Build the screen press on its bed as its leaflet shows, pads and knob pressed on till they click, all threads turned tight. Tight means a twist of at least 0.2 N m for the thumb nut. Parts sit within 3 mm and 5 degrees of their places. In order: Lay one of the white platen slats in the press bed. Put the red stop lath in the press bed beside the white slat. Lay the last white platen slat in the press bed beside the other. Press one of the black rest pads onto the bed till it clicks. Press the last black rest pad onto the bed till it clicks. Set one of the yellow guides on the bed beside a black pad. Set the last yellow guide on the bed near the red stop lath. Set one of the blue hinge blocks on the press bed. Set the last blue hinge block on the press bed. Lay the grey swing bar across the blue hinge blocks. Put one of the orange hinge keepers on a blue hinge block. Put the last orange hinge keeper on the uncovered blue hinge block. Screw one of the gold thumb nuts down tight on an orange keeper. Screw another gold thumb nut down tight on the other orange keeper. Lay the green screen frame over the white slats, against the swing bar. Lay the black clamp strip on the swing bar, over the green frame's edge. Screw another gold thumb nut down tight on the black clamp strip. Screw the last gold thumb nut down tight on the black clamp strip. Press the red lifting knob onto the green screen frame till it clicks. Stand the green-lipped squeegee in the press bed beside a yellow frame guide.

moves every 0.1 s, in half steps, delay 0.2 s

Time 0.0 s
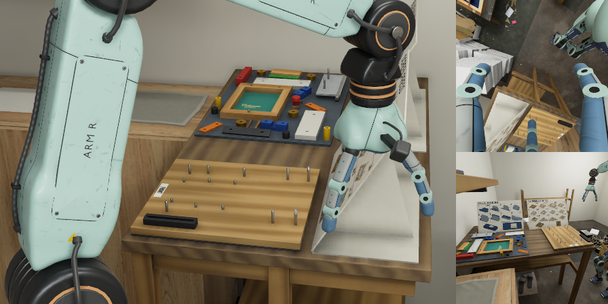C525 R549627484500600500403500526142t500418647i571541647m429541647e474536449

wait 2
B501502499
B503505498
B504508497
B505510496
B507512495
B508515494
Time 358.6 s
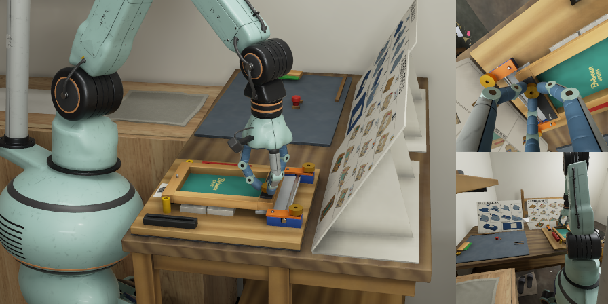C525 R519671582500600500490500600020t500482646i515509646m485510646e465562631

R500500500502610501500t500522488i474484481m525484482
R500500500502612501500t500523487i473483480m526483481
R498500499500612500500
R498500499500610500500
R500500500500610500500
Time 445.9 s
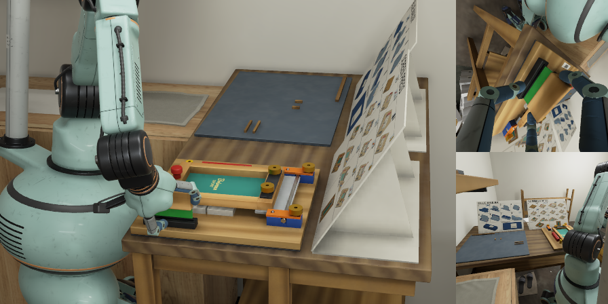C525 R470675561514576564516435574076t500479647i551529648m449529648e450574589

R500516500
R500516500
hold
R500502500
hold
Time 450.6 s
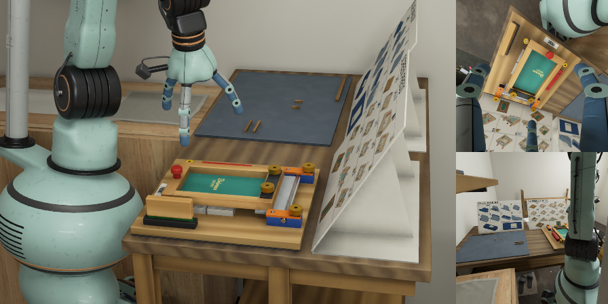C525 R486637586503599514522486597142t500418646i571541646m428541646e439552649

hold
hold
hold
hold
hold
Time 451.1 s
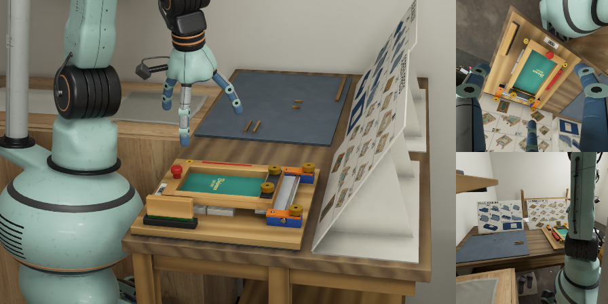C525 R486637586503599514522486597142t500418646i571541646m428541646e439552649

hold
hold
hold
hold
hold
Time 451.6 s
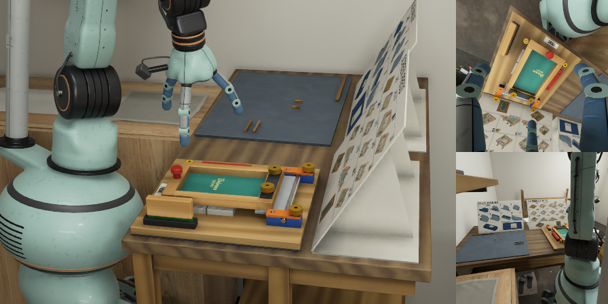C525 R486637586503599514522486597142t500418646i571541646m428541646e439552649

hold
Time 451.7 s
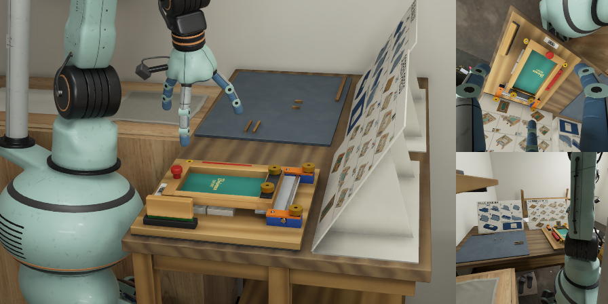C525 R486637586503599514522486597142t500418646i571541646m428541646e439552649

hold
hold
hold
hold
hold
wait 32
done
